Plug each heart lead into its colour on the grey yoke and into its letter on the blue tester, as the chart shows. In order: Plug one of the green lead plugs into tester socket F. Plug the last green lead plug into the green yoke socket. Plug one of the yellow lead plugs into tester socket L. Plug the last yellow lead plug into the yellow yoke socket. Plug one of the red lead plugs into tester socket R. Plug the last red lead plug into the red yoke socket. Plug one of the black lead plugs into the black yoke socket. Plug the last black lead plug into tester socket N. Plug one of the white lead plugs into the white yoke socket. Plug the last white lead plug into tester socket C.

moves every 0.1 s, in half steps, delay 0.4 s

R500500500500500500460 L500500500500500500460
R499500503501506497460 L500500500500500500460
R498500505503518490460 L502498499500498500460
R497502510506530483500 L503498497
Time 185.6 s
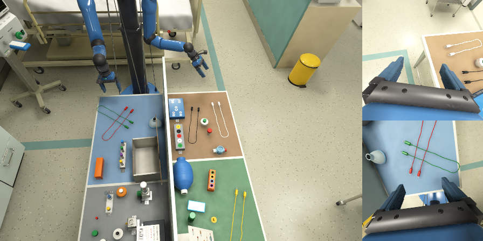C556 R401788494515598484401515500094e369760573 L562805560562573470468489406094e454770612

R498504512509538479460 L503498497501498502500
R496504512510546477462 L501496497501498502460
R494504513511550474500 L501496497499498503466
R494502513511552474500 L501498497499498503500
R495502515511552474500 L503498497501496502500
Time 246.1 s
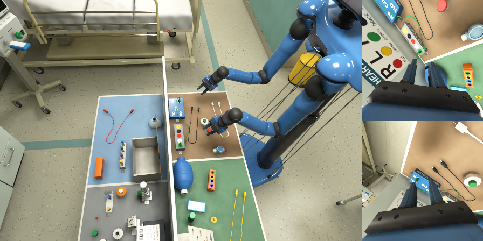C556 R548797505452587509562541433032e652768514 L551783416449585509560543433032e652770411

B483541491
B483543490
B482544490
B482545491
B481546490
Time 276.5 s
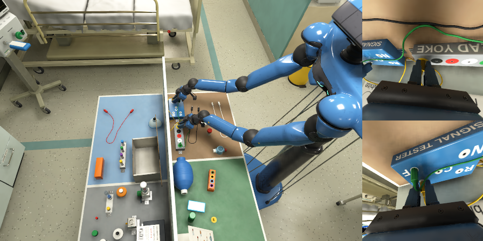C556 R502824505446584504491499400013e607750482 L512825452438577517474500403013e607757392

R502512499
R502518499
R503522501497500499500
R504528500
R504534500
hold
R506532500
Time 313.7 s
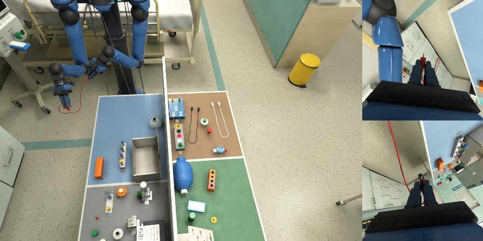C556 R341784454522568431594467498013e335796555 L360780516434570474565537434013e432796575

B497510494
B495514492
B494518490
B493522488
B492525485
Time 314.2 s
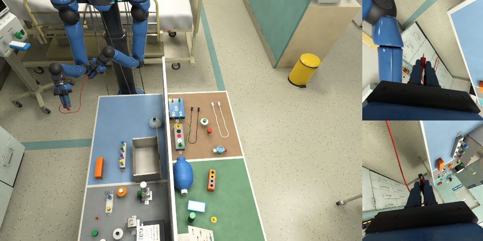C556 R340784454522568431594467497013e336796555 L360780516434571474565537434013e433796575

B490528483
B489531482
B489534480
B488537478
B487540476
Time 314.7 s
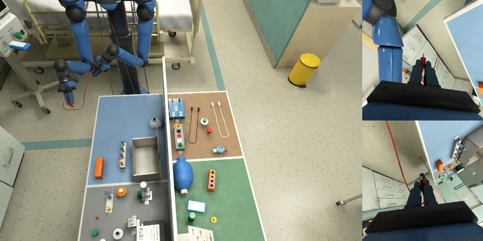C556 R344784462519568430594467493013e344796562 L367780522433571477562537431013e442796578

B486543475
B485545474
B484548472
B484550471
B484551470
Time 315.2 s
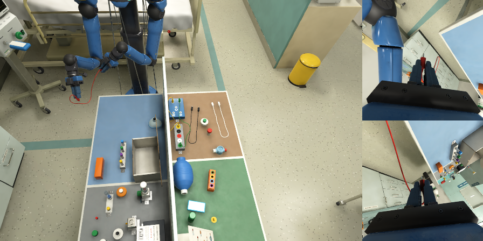C556 R352784475513568428593467486013e359796575 L379780533431571483557537427013e458796583

B483553469
B483554469
B483555468
B482555467
B482556467
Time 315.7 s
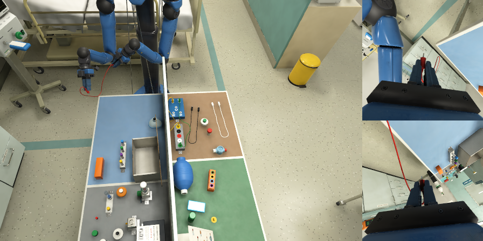C556 R364784491505568427591467476013e382796590 L398780547430571490548537421013e482796587

B482557468
B482557467
B482556467
B483555468
B483555468
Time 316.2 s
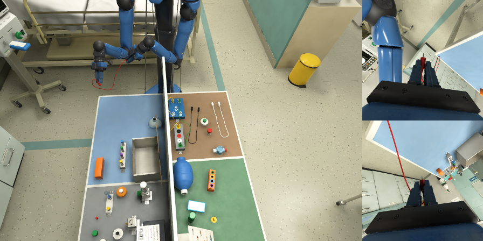C556 R380784508496568427587467464013e410796604 L420780559429571499538537415013e508796588

B483553469
B483551470
B483550471
B484549471
B485547472
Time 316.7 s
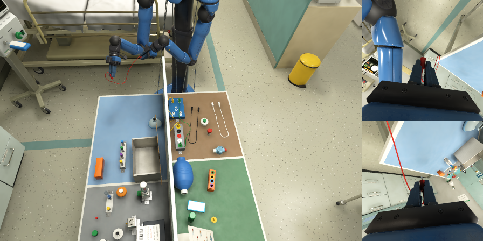C556 R398784523487568428582467453013e440796614 L444780568430571508527537411013e536796586

B486544474
B486542476
B487539478
B488536479
B489533480
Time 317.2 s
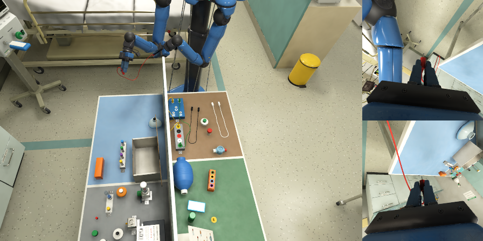C556 R415783535479568430576467444013e468796620 L467780574431570516516537409013e559796582

B490530482
B491526485
B493522487
B494519489
B495516491
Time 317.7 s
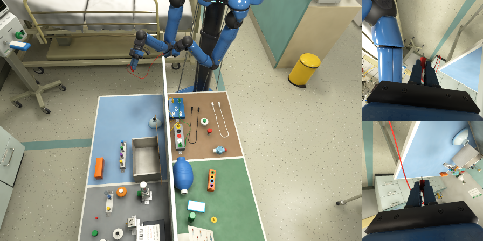C556 R430783542473568432571467438013e489796623 L484780577433570522509537408013e577796576

B496512493
B497508495
hold
hold
hold
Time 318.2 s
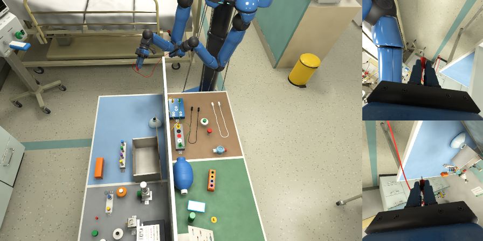C556 R438784545470568434568467435013e502796623 L494780577434570526504537407013e587796573

hold
hold
hold
R521494509495494493500 L520498490506506504500
R539490517490486487500 L539496478514512509500
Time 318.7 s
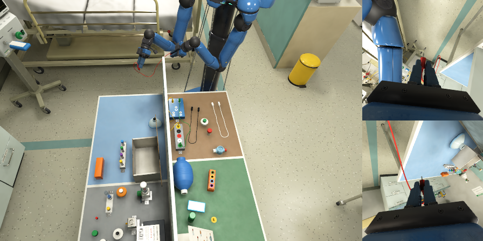C556 R439784546469568434567467434013e504796623 L496780578434571526503537407013e589796572

R553484526486482482500 L556492467523514515500
R566482532482478477500 L569490462526516517500
R579478537480472471500 L580488457525516520500
R587478541479470470500 L583484454524512523500
R591478539479470470500 L584484451523506525500
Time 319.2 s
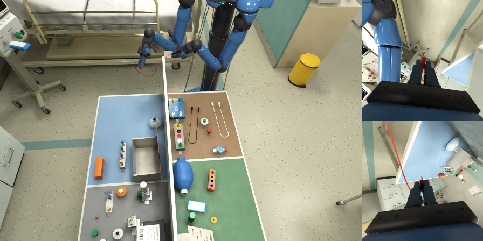C556 R443783548476567430569461439013e505796625 L500780575433567533498542409013e593797571

R592478537479468470500 L583484450520500524500
R595478529480468471500 L583482448514492525500
R599478521482468471500 L580480442510486524500
R599478510487466473500 L572478433503482523500
R599480499490464476500 L563478421497476520500
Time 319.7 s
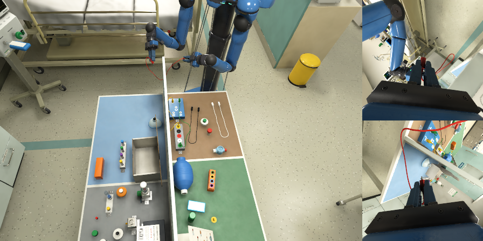C556 R465777558511554417567434466013e512798633 L522776563427542554477560423013e610799577

R595484484496466480500 L548480410494474513500
R590488471501470487500 L536482402490474506500
R581494455509478494500 L525486395487474499500
R570500442513484501500 L517490392485476495500
R555508433516494509500 L508496389484480491500
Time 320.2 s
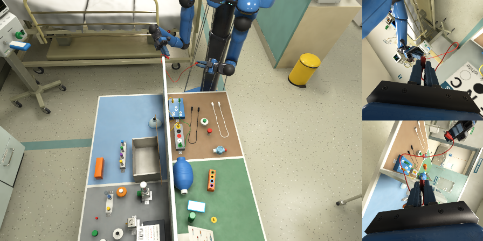C556 R492771562548535419553416496013e521799638 L543770545413520544474559423013e612798586

R542514423517504517500 L499502389485482489500
R531520416515512522500 L489510392484486487500
R522526414514518525500 L479516394485488484500
R513530413515524526500 L473522399484490483500
R506530412514526529500 L469528400484490483500
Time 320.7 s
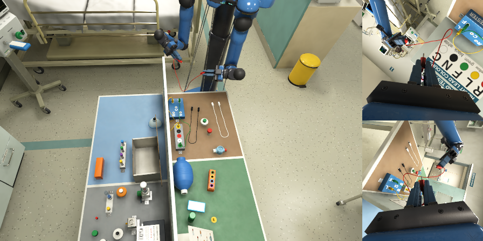C556 R513770549563539433551414497013e517798634 L550766516405524521492548413013e609798569

R501530411512526530500 L465532402486490482500
R499530410512528530500 L462536405486490482500
R497532411511528528500 L461540408484492483500
R496532413511526528500 L461542408485492484500
R495534416514526529500 L461540408487492484500
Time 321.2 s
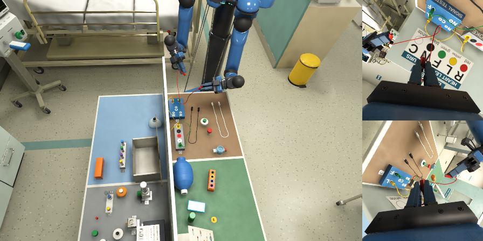C556 R518777526540562432567430476013e515797620 L544771488408539507507535407013e606794548

R493540419514528531500 L462542410487492484500
R486548426515530533500 L461546412485492484500
R478556433516530535500 L458550416483492485500
R470564445517530536500 L455558425485494484500
R462568459517530536500 L453568437485496484500
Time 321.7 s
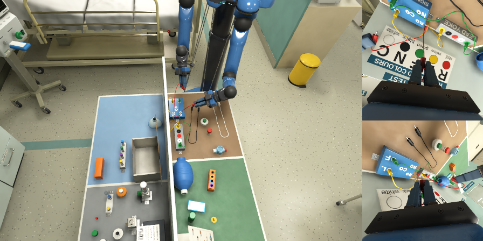C556 R518786504508575434573451453013e519792603 L535781464414551497517523404013e600788534

R461564472515526533500 L453574452485496484500
R464556484513522527500 L457574468488498485500
R473544491509514516500 L465560482491500488500
R483532494503506507500 L474544493495500493500
R490522497501502504500 L484530498
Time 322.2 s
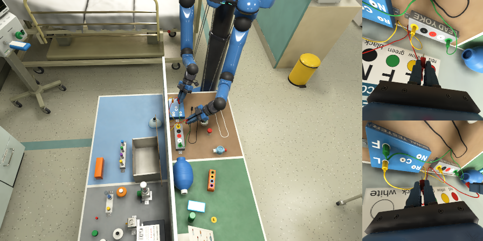C556 R511803485463580453566486426013e525784588 L523797440423562484525505403013e592780523

R495512498 L492518501
R499506498 L496508501
R499502498 L498504501
hold
L498500501
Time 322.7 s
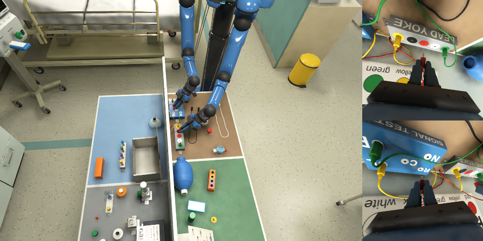C556 R504815482447577463557501418013e527780583 L514812434429567479526497403013e587777521

hold
hold
L500498500
hold
hold
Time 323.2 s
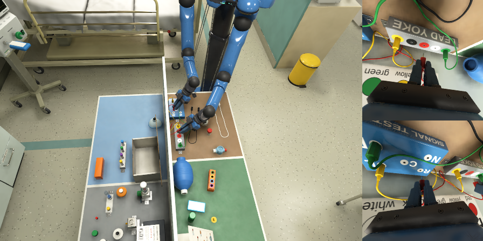C556 R504816482447577463558501418013e526780583 L514813434429567479526497403013e586777521

hold
hold
hold
R498500501
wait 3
R499512503 L496512501
R497524503 L496524501
R496524501 L496524501
R498516501 L498518501500498500500
